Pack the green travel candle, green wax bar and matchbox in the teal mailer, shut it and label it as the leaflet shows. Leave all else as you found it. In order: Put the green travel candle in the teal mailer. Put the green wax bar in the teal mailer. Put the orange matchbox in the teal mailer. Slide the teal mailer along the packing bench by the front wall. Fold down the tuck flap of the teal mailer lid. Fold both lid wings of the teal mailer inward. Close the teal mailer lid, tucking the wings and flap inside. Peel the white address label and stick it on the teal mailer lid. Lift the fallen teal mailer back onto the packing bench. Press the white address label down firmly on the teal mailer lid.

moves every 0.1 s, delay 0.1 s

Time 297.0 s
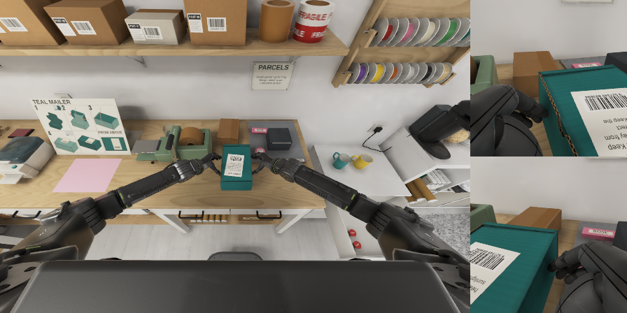C555 R523654347433574503504500600076t512497604i517585605m503586605r490586602l477584588e600602269 L485654347566575504506500400077t507505604i515416606m503415605r489414602l477415587e405601271 E500554

hold
R497508498 L503508499
R497516498 L503516499
R496524498 L503524498
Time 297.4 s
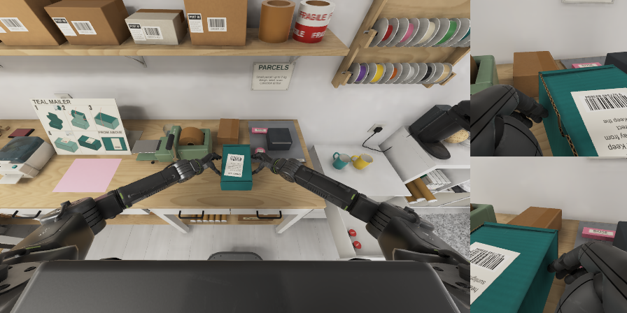C555 R523655347433574503504500600076t512497604i517585606m503586605r490586602l477584588e600602269 L485655347567575504506500400077t507505604i515416606m503415605r489414602l477415587e405601272 E500554

R496526498i503496501 L503526498
R496524498 L503524498
R497519498 L503519498
R497515498 L503514498
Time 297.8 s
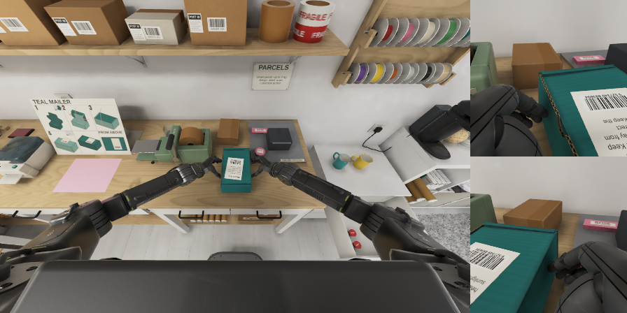C555 R523661347433574503504500600076t512497604i517585606m503586605r490586602l477584588e597605269 L485662347567574504506500400077t507505604i515416606m503415605r489414602l477415587e408604271 E500554

R497511498i503496501 L503511499
R497509498i503497501 L503509499
R497508498 L503507499
L503505499
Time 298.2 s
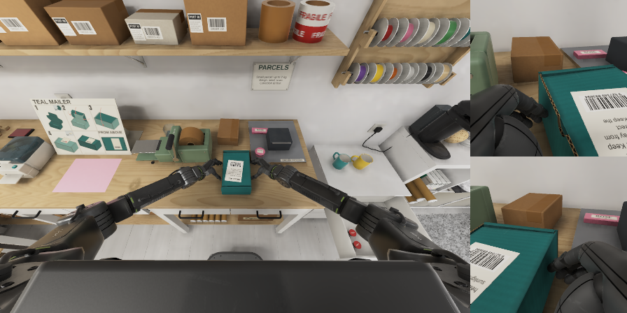C555 R523667347433574503504500600076t512497604i518585605m503586605r490586602l477584588e595606269 L485667347567574504506500400077t507505604i515416606m503415605r489414602l477415587e410606271 E500554

hold
Ri503497501
hold
hold
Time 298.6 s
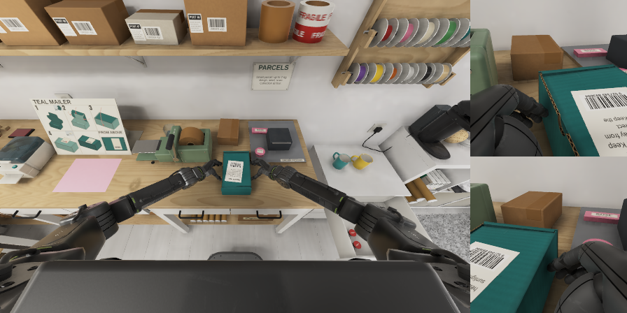C554 R523668347433574503504500600076t513497604i518585606m503586605r490586602l477584588e595606270 L485668347567574504506500400078t508505604i515415605m503415605r489414602l477415587e411606271 E500554

R502500498 L498499499
R507498498 L493497498t505498501i502502500m500502500r500507500l500505503
R510488498 L492485497t504487502i502507501m500505500
R511474499t500499500i500498500 L493471496501501500500t503474502i501513502m500508500
R508459499500500499500t497497501i498502499 L498455496502503502500t502466499i500517501m500510500r500503500l500502501
